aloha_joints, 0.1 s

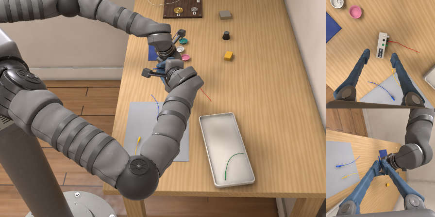R joints 45 76 -51 113 -68 52 -147, 501 -227 1016, 30 82 -49, 40 36 84, 2. L joints 83 -14 -104 49 -128 81 46, 637 -154 855, 33 0 -95, 0 -100 0, 65. Camera -94 -1005 1872, 41 54 -73, 76 -64 -5
[1.455, -0.248, -1.821, 0.856, -2.234, 1.417, 0.802, 0.53, 0.789, 1.326, -0.899, 1.975, -1.183, 0.909, -2.558, 0.02]

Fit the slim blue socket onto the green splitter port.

[1.425, -0.259, -1.830, 0.831, -2.245, 1.396, 0.815, 0.36, 0.789, 1.326, -0.899, 1.975, -1.183, 0.909, -2.557, 0.00]
